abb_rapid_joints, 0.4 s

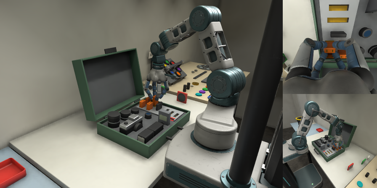R joints 80 -65 23 107 0 49 -59, 459 -259 111, 1 0 -100, 71 70 1, 29, tips 0 -24 157, 24 0 157, 0 24 156, -24 0 156. Torso joints 591. Base. Camera -92 680 563, 53 -76 -38, -81 -58 4
MoveAbsJ [79.7,-65.2,23.2,106.9,0.0,49.4,-58.9], vmax, fine, tool0;
g_MoveTo 29.3;
Set_thumb [0.0,-24.2,156.6];
Set_index [24.0,0.0,156.7];
Set_middle [0.0,24.0,156.4];
Set_ring [-24.0,0.0,156.5];
Set_torso [590.7];
Set_base [0.0,0.0,0.0];

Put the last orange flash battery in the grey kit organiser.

MoveAbsJ [79.7,-64.9,23.7,106.8,-0.2,48.9,-59.0], vmax, fine, tool0;
g_MoveTo 14.5;
Set_thumb [0.0,-16.1,153.3];
Set_index [10.8,0.0,150.6];
Set_middle [0.0,11.0,150.7];
Set_ring [-10.8,0.0,150.5];
Set_base [0.2,0.0,0.0];
